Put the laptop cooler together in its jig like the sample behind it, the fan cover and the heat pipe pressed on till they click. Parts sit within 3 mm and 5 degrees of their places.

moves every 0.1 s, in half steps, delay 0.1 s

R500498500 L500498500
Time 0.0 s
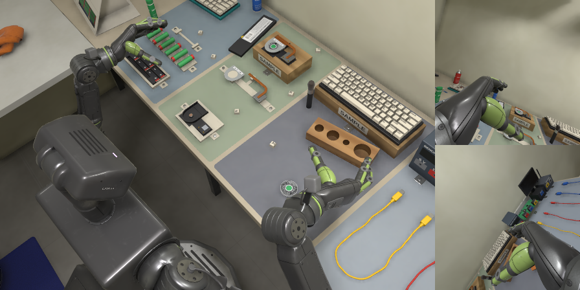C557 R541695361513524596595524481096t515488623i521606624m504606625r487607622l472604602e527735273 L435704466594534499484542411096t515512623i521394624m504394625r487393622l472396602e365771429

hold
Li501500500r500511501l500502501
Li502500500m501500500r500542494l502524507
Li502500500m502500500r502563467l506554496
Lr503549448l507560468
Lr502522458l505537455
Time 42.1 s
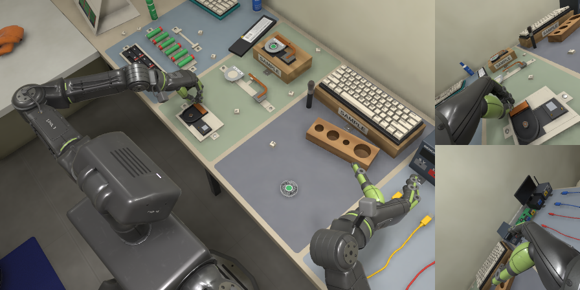C557 R561695350513524596595524481096t515488623i521606624m504606625r487607622l472604602e548735261 L452755454526597496420519443000t515457624i524448625m506449625r490459561l479460555e346711424

L496508500498500484500
L496506500503500488500
L496504498503500493500
L496502500502500496500
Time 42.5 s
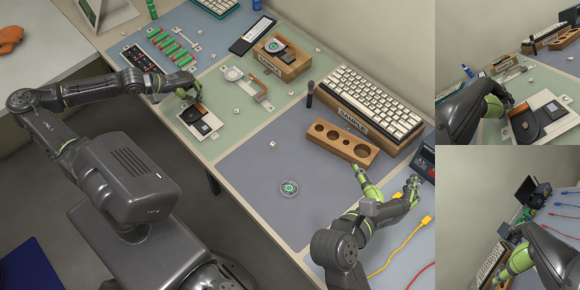C557 R561695350513524596595524481096t515488623i521606624m504606625r487607622l472604602e548735261 L452756455537593495422529444000t515457624i524448625m506449625r490459561l479460555e343711421

L497500503503500499500
L500502500508498506500
L504502495513498510500
L505502493513500510500
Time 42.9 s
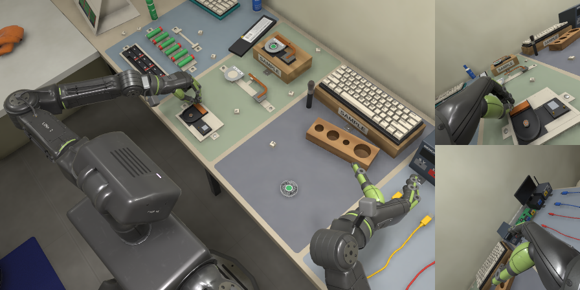C557 R561695350513524596595524481096t515488623i521606624m504606625r487607622l472604602e548735261 L451757455538593498422530445000t515457624i524448625m506449625r490459561l479460555e342711420

L504502495509500508500
L500502496
L498502495
L495502496499500502500
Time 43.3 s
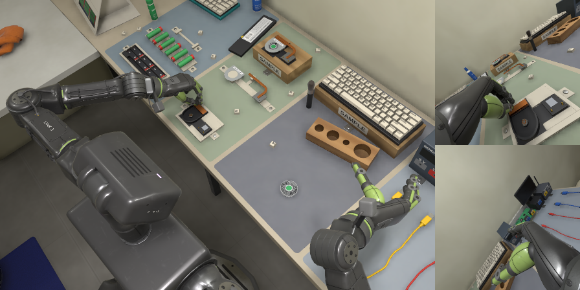C557 R561695350513524596595524481096t515488623i521606624m504606625r487607622l472604602e548735261 L451758454532595505421530447000t515457624i524448625m506449625r490459561l479460555e343711422

L497500497498500504500
L501500498495500507500
L504500502494500508500
hold
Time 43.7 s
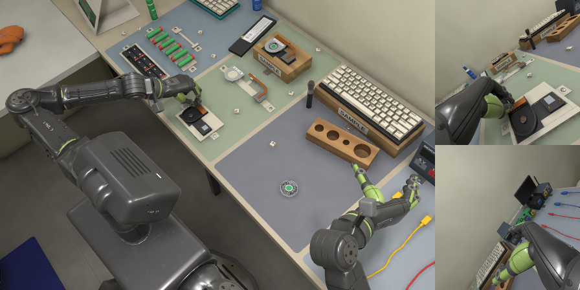C557 R561695350513524596595524481096t515488623i521606624m504606625r487607622l472604602e548735261 L451759453530595503420527446000t515457624i524448625m506449625r490459561l479460555e343711422

hold
hold
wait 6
L499498497
hold
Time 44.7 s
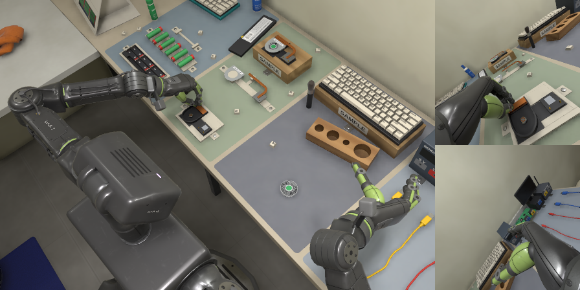C557 R561695350513524596595524481096t515488623i521606624m504606625r487607622l472604602e548735261 L451759454528596502420524446000t515457624i524448625m506449625r490459561l479460555e344711423

L499498497
hold
hold
L500500500
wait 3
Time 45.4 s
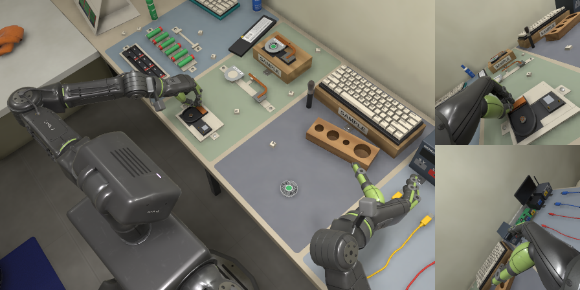C557 R561695350513524596595524481096t515488623i521606624m504606625r487607622l472604602e548735261 L450759453528596502420524446000t515457624i524448625m506449625r490459561l479460555e344711422

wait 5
Lt500497499i500501499m500501499
L500498500t500504500i500495500m500495500r500500502l500500502
Lt500512500i501489500m500488500r499500503
Lt500515500i500487500m500486500r499500503
Lr500500502l500500502
Lr500500502
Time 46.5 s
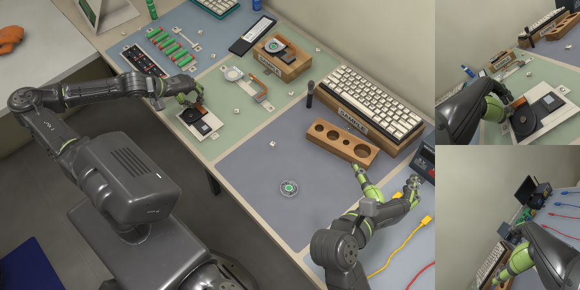C557 R561695350513524596595524481096t515488623i521606624m504606625r487607622l472604602e548735261 L450759453528596502420524446014t515467624i524438625m506438625r490459563l478460557e344711422

hold
Ll500501501
Lr500501501
hold
L500494500l501500501
L501486498
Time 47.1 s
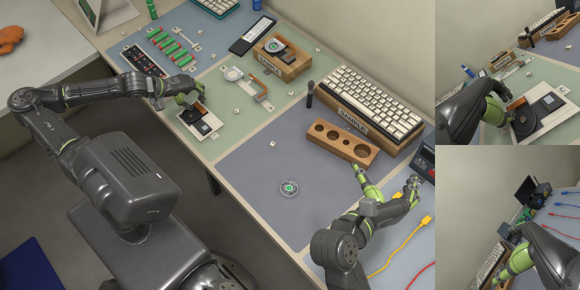C557 R561695350513524596595524481096t515488623i521606624m504606625r487607622l472604602e548735261 L450759453528596502420524446024t515472624i524434625m506433625r490460566l478461559e344711422

L501476498
L501466498
L500460500
L500462500
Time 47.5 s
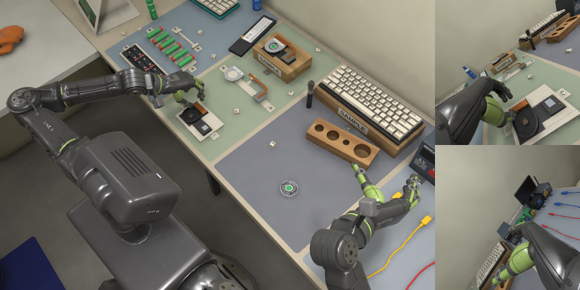C557 R561695350513524596595524481096t515488623i521606624m504606625r487607622l472604602e548735261 L450754453527596502420524446024t515472624i524434625m506433625r490460566l479461560e344711422

L500472500
L500486500
hold
hold
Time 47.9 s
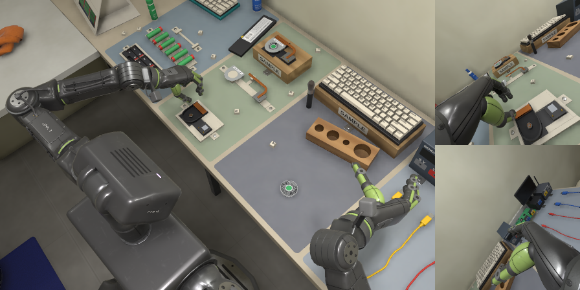C557 R561695350513524596595524481096t515488623i521606624m504606625r487607622l472604602e548735261 L450748453528596502420524446024t515472624i524434625m506433625r490460566l479461560e344711422

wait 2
Lt500501500i500499501m500501500
Lt500508502i499490503m499508495
Lt500522502i497476502m499521478
Lt500532500i494468499m500522461
Lt500530497i493473496m501512460
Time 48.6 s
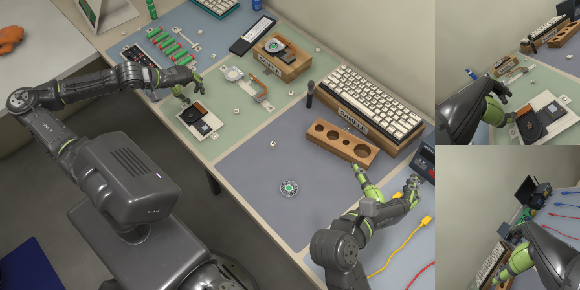C557 R561695350513524596595524481096t515488623i521606624m504606625r487607622l472604602e548735261 L450748453528596502420524446034t515482626i523422628m505445617r490460566l479461560e344711422

Lt500519496i494485496m501501475
Lm500499489
Lt500503499m500500496
hold
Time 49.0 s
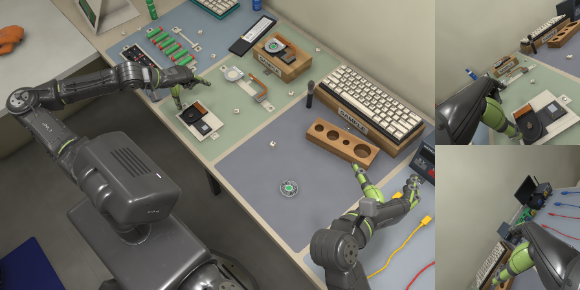C557 R561695350513524596595524481096t515488623i521606624m504606625r487607622l472604602e548735261 L450748453528596502420524446071t515511623i515395624m506456576r490460566l479461560e344711422

hold
hold
L511490489t500486502i500507502
L524482475501502503500t500483500i500511502
L538482455504504506500t500485497i500512501
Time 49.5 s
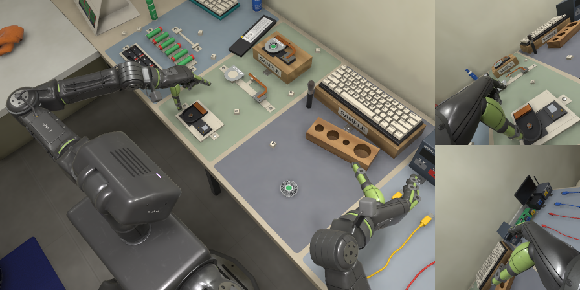C557 R561695350513524596595524481096t515488623i521606624m504606625r487607622l472604602e548735261 L451748452528596502420524446068t515509624i515396624m506456575r490460566l479461560e344711422

L554486438508504508500t500490491i500511495
L566490426511504509500t500496494i500510490
L571494419512504507500t500498495i500505492
Re500500500 L570498417511506505500t500497494i500504492e601492560
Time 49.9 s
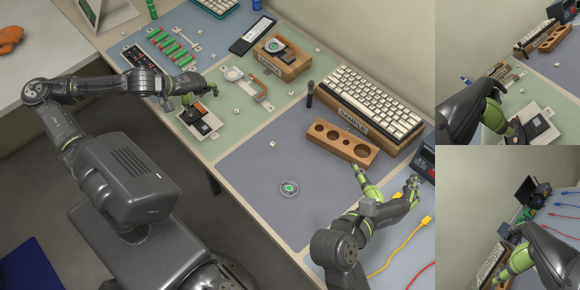C557 R561695350513524596595524481096t515488623i521606624m504606625r487607622l472604602e548735261 L461745441522597507417523449041t515491617i515414621m506456574r490460566l479461560e354711432

L570500417510508502500t500496497i500502501m500500499e607488554
L569500419507508499500t500493497i500506500m500500497r500499498l500500498
L567502418502508496500t500500499i500501498m501500500r500499500l500501500
L567504420499510497500m500500501l500500501
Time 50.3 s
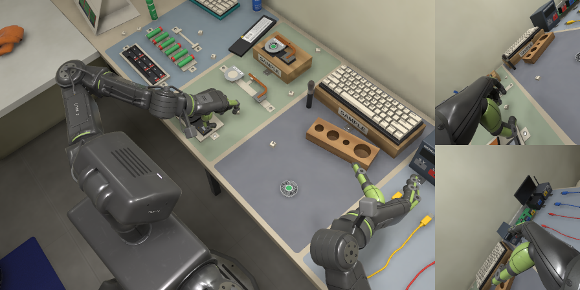C557 R561695350513524596595524481096t515488623i521606624m504606625r487607622l472604602e548735261 L477745424521597513414525455035t515487613i515419617m506456573r490460566l479461559e378709443

L567506420496510498500r500500501l500500501
L569506420496510500500i500499499e627500502
L570508421494508504500e627492493
L570510421492508509500
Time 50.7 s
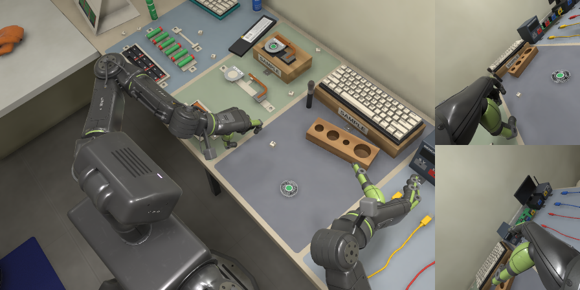C557 R561695350513524596595524481096t515488623i521606624m504606625r487607622l472604602e548735261 L492746407523597510411525461036t515488612i515419613m506456574r490459566l478461560e404710447

L569510420491510516500
L567514424491508522500
L563516429492506523500
L552518439496506520500e589494455
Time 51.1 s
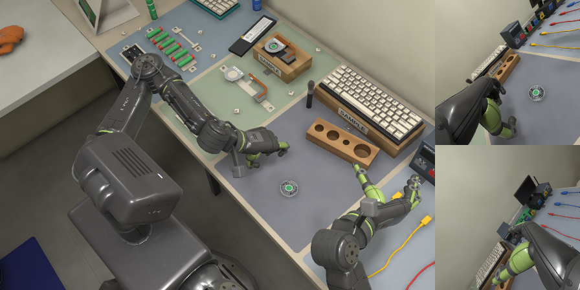C557 R562695350513524596595524481096t515488623i521606624m504606625r487607622l472604602e548735261 L507749390512599503407512465036t515488612i515418613m506456574r490459566l478461560e431708441

L540520452498506514500e567498461
L524518469e542506472
L511518483499502502500e521508485
L504510495
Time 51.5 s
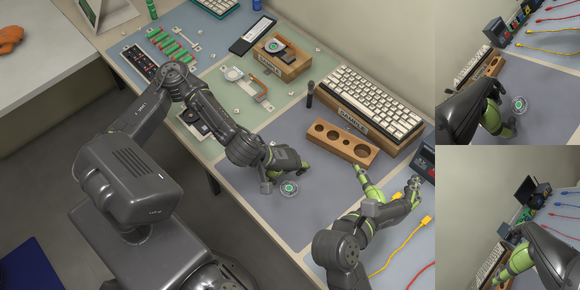C557 R562695350513524596595524481096t515488623i521606624m504606625r487607622l472604602e548735261 L516754380500600501405500468036t515488612i515418613m506456574r490459566l478461560e446708433

L500502500
hold
hold
hold
hold
